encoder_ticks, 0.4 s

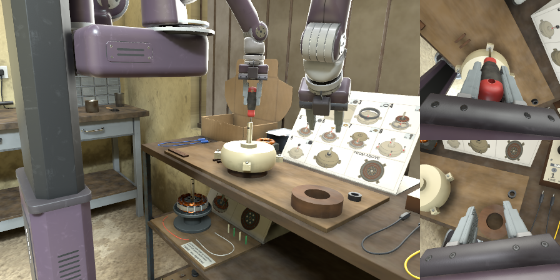R joints 40 34 37 115 120 43 -9, 388 -293 221, 59 28 -76, 45 -89 2, 46. L joints -15 42 29 74 1 36 -121, 496 65 227, -1 0 -100, 69 -72 -1, 32. Torso joints 890. Base. Camera -242 -705 352, 57 78 -24, 81 -59 1
2505,2433,2468,3357,3413,2539,1943,46,1872,2526,2375,2884,2056,2461,669,32,890,0,0,2048

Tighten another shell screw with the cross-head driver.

2505,2432,2468,3358,3413,2539,1944,46,1870,2518,2379,2891,2051,2453,691,22,889,0,0,2048
